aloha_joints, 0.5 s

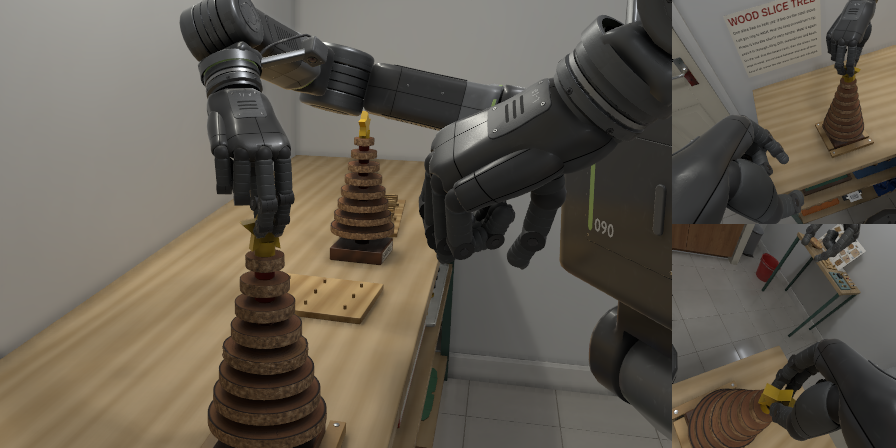R joints 105 36 -83 85 124 -77 -43, 478 -78 216, 0 0 -100, -7 100 1, 8, tips 15 36 124, 24 59 125, 6 60 125, -10 40 63, -21 39 56. L joints 89 70 -49 115 110 -80 31, 389 224 272, -18 -36 -91, -89 45 0, 20, tips 15 -22 124, 15 -71 126, 7 -43 74, -10 -40 66, -22 -39 60. Torso joints 264. Base. Camera 637 672 432, -29 -92 -27, -95 30 1
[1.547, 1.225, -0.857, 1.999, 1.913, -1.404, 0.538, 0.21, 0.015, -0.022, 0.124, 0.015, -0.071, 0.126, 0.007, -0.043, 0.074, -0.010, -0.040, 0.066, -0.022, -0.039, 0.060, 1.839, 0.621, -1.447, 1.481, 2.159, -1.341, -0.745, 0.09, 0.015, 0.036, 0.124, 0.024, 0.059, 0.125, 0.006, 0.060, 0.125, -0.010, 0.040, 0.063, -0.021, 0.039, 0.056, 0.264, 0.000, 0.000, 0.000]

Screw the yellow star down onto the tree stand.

[1.550, 1.222, -0.856, 1.997, 1.913, -1.407, 0.539, 0.21, 0.015, -0.022, 0.124, 0.015, -0.071, 0.126, 0.007, -0.043, 0.074, -0.010, -0.040, 0.066, -0.022, -0.039, 0.060, 2.035, 0.729, -1.646, 1.814, 1.745, -1.055, 0.266, 0.00, 0.018, 0.061, 0.113, 0.022, 0.047, 0.120, 0.005, 0.047, 0.119, -0.010, 0.041, 0.057, -0.021, 0.041, 0.052, 0.263, 0.000, 0.000, 0.000]
